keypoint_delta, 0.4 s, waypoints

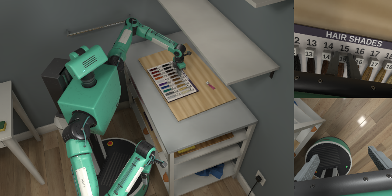R -82 1285 669, 1 100 -1, -29 -1 -96, 110. L 138 1353 1479, 0 100 0, 40 0 -92, 17. Base. Camera 1389, -5 73 68, 100 7 0

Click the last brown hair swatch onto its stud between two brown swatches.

R502500501500501500500500500 L501505500492500514506500483 B500500500
